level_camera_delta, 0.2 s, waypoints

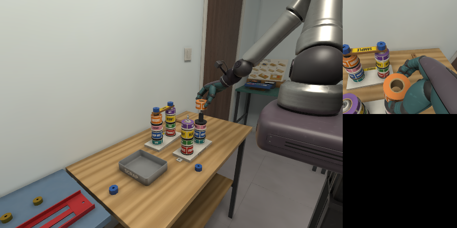R 151 251 821, -46 87 -20, -39 1 92, 49, tips 14 15 124, 24 79 125, 6 79 125, -10 42 56, -22 42 51. Base. Camera 1283, 0 35 94, 100 0 0

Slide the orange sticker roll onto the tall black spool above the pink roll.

R500530500501502498486t501515498i499492499m500492498r500499501l500500500 B500500500
